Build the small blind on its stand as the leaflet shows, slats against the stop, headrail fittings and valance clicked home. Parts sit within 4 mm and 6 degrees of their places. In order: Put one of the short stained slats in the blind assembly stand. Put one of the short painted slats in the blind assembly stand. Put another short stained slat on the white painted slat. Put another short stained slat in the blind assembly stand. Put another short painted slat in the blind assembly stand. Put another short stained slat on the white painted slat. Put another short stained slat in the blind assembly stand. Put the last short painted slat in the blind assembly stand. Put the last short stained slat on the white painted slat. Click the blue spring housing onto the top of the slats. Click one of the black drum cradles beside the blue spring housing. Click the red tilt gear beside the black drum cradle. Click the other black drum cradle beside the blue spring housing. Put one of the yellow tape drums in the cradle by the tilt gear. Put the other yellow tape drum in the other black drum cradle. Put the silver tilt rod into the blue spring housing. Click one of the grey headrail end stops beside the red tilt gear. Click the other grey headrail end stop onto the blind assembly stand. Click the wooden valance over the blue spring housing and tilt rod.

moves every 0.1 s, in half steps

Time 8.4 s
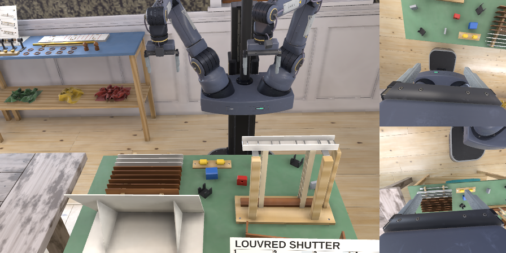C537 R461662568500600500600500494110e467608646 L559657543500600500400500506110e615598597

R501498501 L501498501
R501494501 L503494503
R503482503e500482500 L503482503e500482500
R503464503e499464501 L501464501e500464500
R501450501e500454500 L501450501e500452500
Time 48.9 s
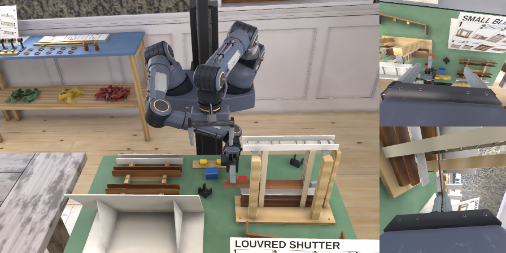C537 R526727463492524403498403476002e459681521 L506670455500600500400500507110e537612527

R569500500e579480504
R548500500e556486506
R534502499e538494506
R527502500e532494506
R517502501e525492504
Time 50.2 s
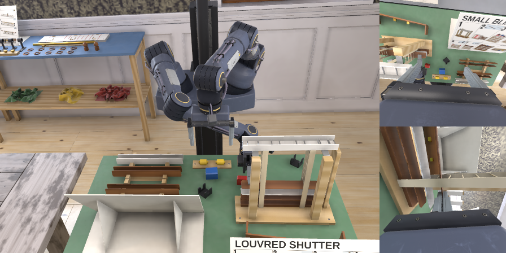C537 R540728463493524403498403476002e476676523 L506670455500600500400500507110e537612527

R501498501
R500498503
hold
hold
hold
R499498501500500500512
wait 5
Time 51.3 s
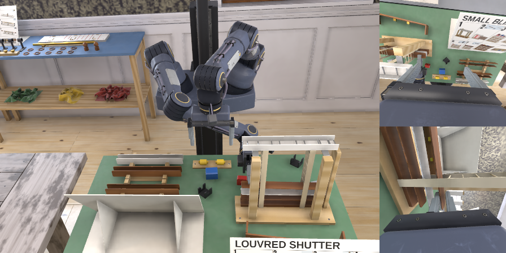C537 R540728463493524403498403476014e476676523 L506670455500600500400500507110e537612527

R501496507
R504492526
R500488548
R481488565507500499500
R454494568516500499500
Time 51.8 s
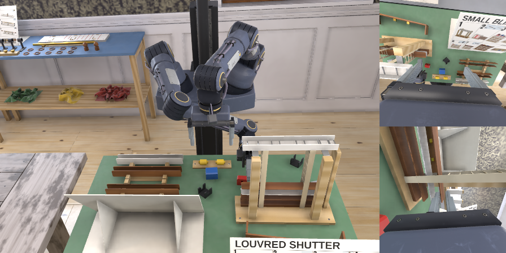C537 R539726471493526404498403474014e474675522 L506670455500600500400500507110e537612527

R423504555523500498500
R400514538528500499500
R391518528531500499500
R389518526531500499500e378488499
R388516528533500498500
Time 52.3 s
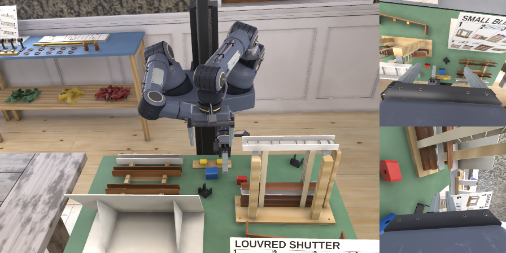C537 R516729482494548413497413452014e449670519 L506670455500600500400500507110e537612527

R388512528533500498500
R391510528533502498500
R392508527534502499500e380464534
R389504526534500499500e380458546
R389502526533500498500e385456554
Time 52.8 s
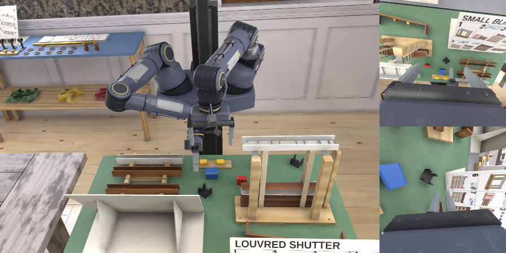C537 R487732488495572431495431428014e417662526 L505670455500600500400500507110e537612527

R389504529533500498500e396450564
R391502528534500499500e404448570
R392502527534500499500
R391500528534500499500
R392500529533500498500e441442575
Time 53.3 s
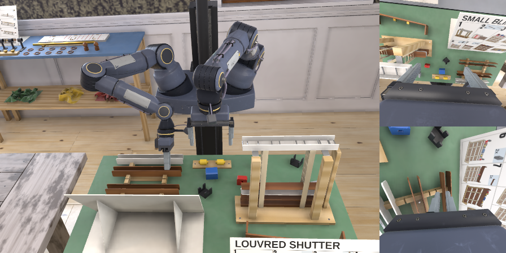C537 R459733496497589455494455411014e393647545 L505670455500600500400500507110e537613527

R392500529533502498500e451452571
R391500528534502499500e459460566
R394500528534500499500e468470558
R395504529533500498500e472484552
R395510529530500497500e473494548
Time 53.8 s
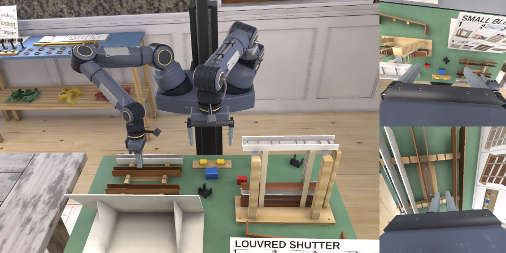C537 R430733503499599483493483402014e383638562 L505670455500600500400500507110e537612527

R396520531526500499500e477510540
R408524529518498500500e480518531
R429522523514498501500
R454514514508500500500
R475508509
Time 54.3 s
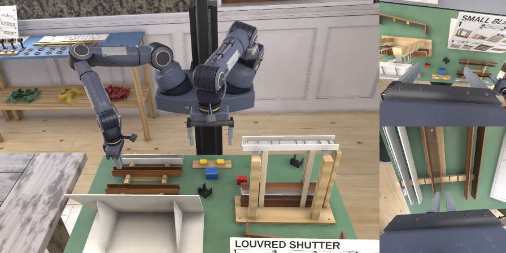C537 R409739509500600499493499400014e378640570 L505670455500600500400500507110e537612527

R490504507501500501500
R500500503
hold
hold
R501500501
R501512501
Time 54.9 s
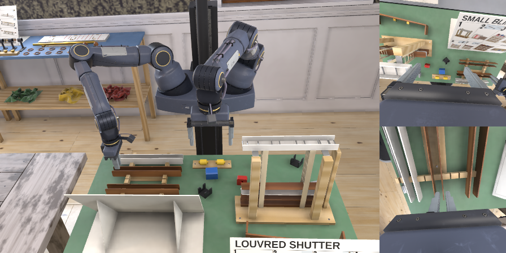C537 R407740509500600500493500400014e378640570 L505670455500600500400500507110e537612527

R503526500
R503534500
R503536500500500500500
R501534501
R501528501
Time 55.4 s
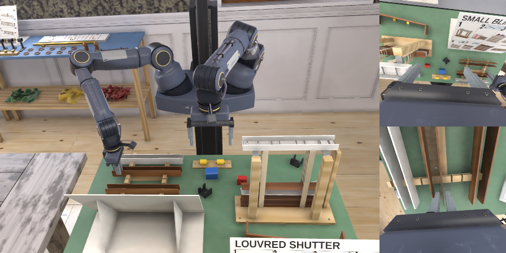C537 R408748509500600500493500400014e378646568 L505670455500600500400500507110e537612527

hold
R501504501
R501498501500500500500
R501498501500500500486
R501498501
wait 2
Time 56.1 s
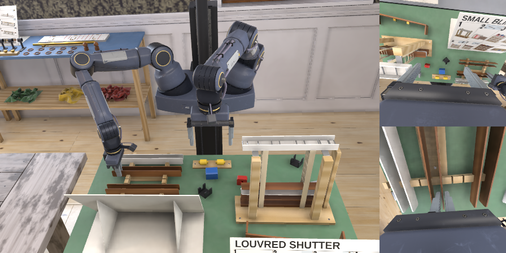C537 R408750509500600500493500400002e378648567 L505670455500600500400500507110e537612527

hold
hold
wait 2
R507476502
R513452499e501474507
R523434493493500501500e504464507
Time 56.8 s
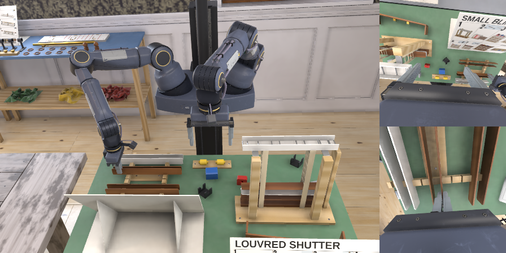C537 R409746509500600500493500400002e378645568 L505670455500600500400500507110e537612527

R531434486486500502500e504460510
R537444472474500501500
R542464466467500502500
R543474461464500502500
R543476461462500502500
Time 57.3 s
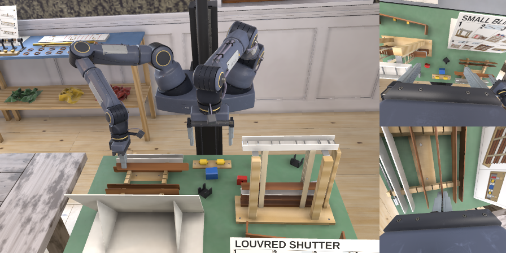C537 R418734502498597478493477403002e379636569 L505670455500600500400500507110e537612527

R542476463462500502500
R543474464463500501500
R545474463463500501500e495530494
R545476463463500504500e492546491
R545478463463500504500e494558487
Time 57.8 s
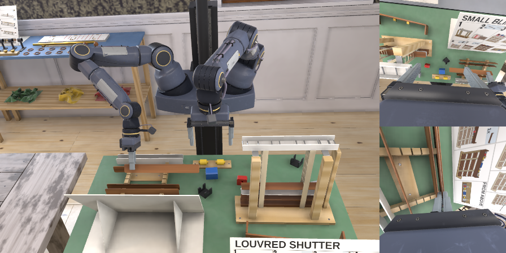C537 R428728491496585447494447416002e379641568 L505670455500600500400500507110e537613527

R546476462462500502500e497568484
R549478462462500502500e498572480
R550480463462500502500e506578476 Le500502497
R553482463463500504500e513586472 Le499504496
R554484465462500502500e520592471
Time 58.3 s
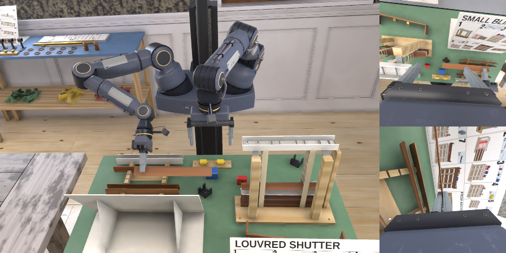C537 R440723481494563422495422437002e380660562 L505670455500600500400500507110e537613527

R557486465462500502500
R560490465462500502500
R562492464460500503500
R563490465463500504500
R567490473467500502500
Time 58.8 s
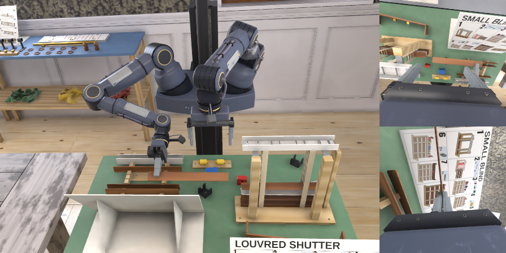C537 R455721471493533406497406467002e389681553 L505670455500600500400500507110e537612527

R574492477473500503500
R576496486480500502500e562552461
R574498493489498502500e559540464
R564498497493498501500
R548496497
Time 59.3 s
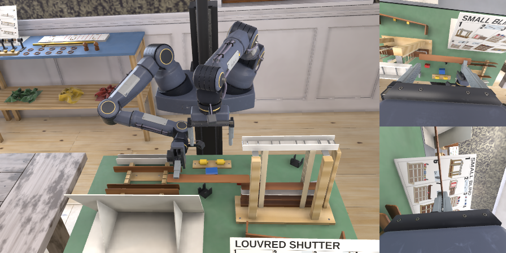C537 R474720467493518402499402482002e404692543 L505670455500600500400500507110e537613527

R527498500
R514498501
R504498502
hold
hold
R513500499499500499500
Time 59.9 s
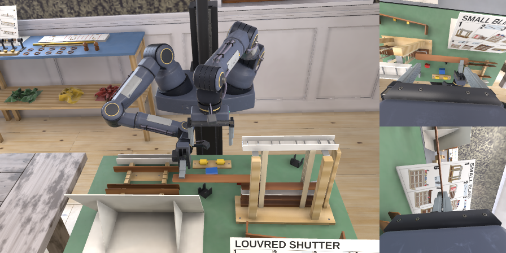C537 R477720467493518402499402482002e407693541 L505670455500600500400500507110e537613527

R527500497
R541498498
R552498499e546498470
R568498498e563488457
R581498497e579478448
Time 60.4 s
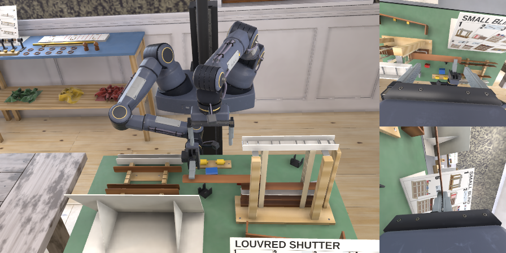C537 R489720466493517402498402483002e417693535 L505670455500600500400500507110e537612527

R591498497e591474448
R591498497e596466452
R591498497e597462459
R591498497e598468469
R591498497e599472479
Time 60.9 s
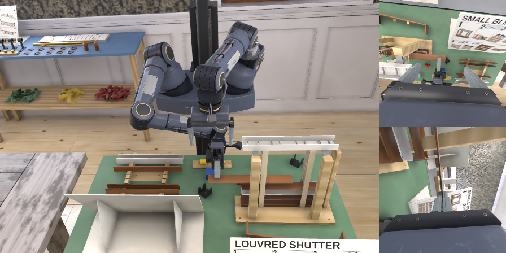C537 R512720464493517402499401483002e442685523 L505670455500600500400500507110e537613527

R589498498e597472486
R589498498e601466490
R584500498e592474498
R570500497e578478503
R552502499e559484506
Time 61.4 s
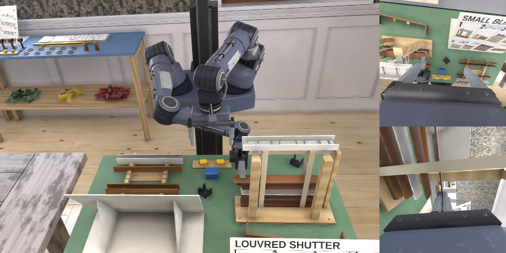C537 R534720462493517402499401483002e467678521 L506670455500600500400500507110e537613527

R537502499e541492507
R528502502e528502507
R517502501e517500504
R510500502e510498502
Re504502502
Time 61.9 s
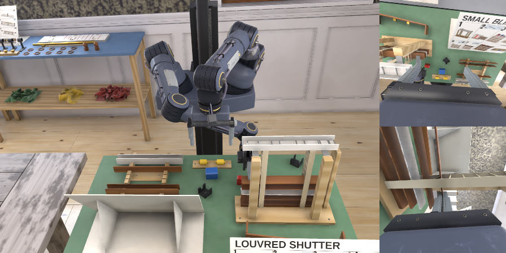C537 R540721462493517402498402483002e474677522 L505670455500600500400500507110e537613527

hold
hold
hold
R501498501
hold
hold
hold
R500498503
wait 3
R501498501500500500512
hold
hold
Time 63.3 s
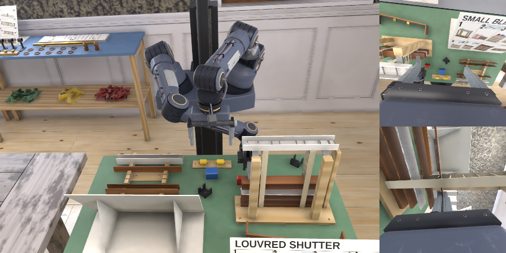C537 R540722462493518402498402483002e474678522 L506670455500600500400500507110e537612527

hold
hold
R499498501
R498498507
R503492530e504490499
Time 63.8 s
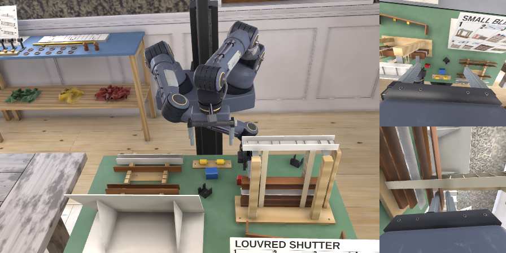C537 R540722462493518402498402483014e474678522 L506670455500600500400500507110e537612527

R501490552e511476498
R483494571506500500500e491472492
R456502580516500499500e462484488
R426514574523500498500e427494485
R406522563528500499500e410496486
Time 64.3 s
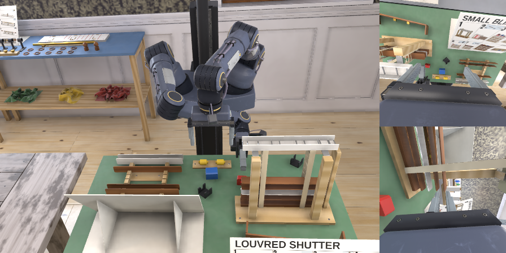C537 R533722479494527404498404473014e467673520 L506670455500600500400500507110e537613527

R396524555531502499500e398500491
R394524555533502498500
R395522551533502498500
R391520549534502499500
R391516546535500501500
